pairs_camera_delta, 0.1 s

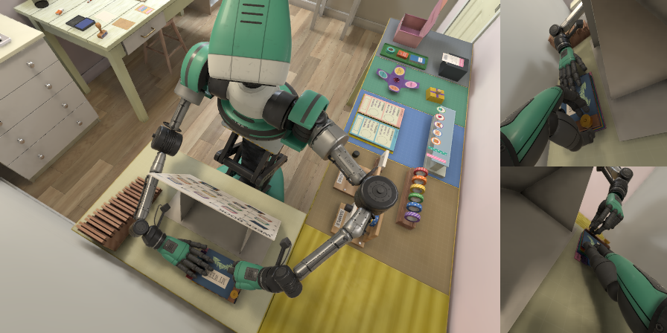R -210 328 912, 30 59 75, 84 20 -50, 30, tips 55 104 75, 27 143 97, 4 153 102, -18 145 97, -40 123 85. L -18 351 824, -9 49 87, 96 26 -4, 31, tips 15 -23 124, 24 -70 125, 6 -70 125, -10 -40 65, -21 -38 59. Base. Camera 1739, 5 -49 -87

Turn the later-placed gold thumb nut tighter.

R: position x=-5 y=+7 z=+17 rotation rx=+3.6 ry=-2.7 rz=+2.2 grip=-15 thumb thumb_x=+0 thumb_y=+0 thumb_z=+0 index index_x=+0 index_y=-2 index_z=+2 middle middle_x=-3 middle_y=-23 middle_z=+20 ring ring_x=+0 ring_y=-10 ring_z=+9 little little_x=+0 little_y=+0 little_z=+0 | L: position x=-1 y=+3 z=+1 rotation rx=+0.0 ry=+0.1 rz=+0.2 grip=-1 thumb thumb_x=+0 thumb_y=+0 thumb_z=+0 index index_x=+0 index_y=+0 index_z=+0 middle middle_x=+0 middle_y=+0 middle_z=+0 ring ring_x=+0 ring_y=+0 ring_z=+0 little little_x=+0 little_y=-1 little_z=+1 | base forward=+0 left=+0 turn_left=+0.0
